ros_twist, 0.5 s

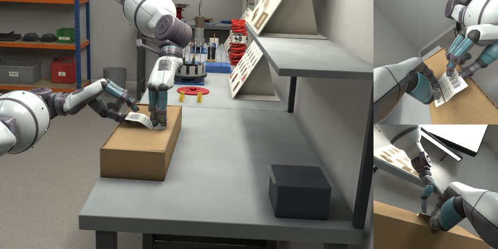R 642 -5 847, 87 0 -50, 49 -22 85, 6, tips 23 39 153, 24 77 155, 9 54 93. L 726 -5 835, 0 1 -100, 4 100 1, 7, tips 22 -44 153, 30 -72 155, 7 -71 155. Base. Camera 848 -1324 1221, -3 96 -29, 100 5 4

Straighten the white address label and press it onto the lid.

right_twist: {linear: {x: -0.001, y: 0.000, z: 0.002}, angular: {x: 0.00, y: 0.01, z: 0.00}}
right_gripper: {position: 0.006}
right_thumb: {thumb_x: -0.004, thumb_y: 0.002, thumb_z: -0.001}
right_index: {index_x: 0.000, index_y: 0.000, index_z: 0.000}
right_middle: {middle_x: 0.000, middle_y: 0.000, middle_z: 0.000}
left_twist: {linear: {x: 0.000, y: 0.000, z: 0.000}, angular: {x: 0.00, y: 0.00, z: 0.00}}
left_gripper: {position: 0.010}
left_thumb: {thumb_x: -0.003, thumb_y: 0.001, thumb_z: 0.000}
left_index: {index_x: -0.002, index_y: -0.001, index_z: -0.002}
left_middle: {middle_x: -0.002, middle_y: -0.001, middle_z: -0.001}
cmd_vel: {linear: {x: 0.000, y: 0.000}, angular: {z: 0.000}}
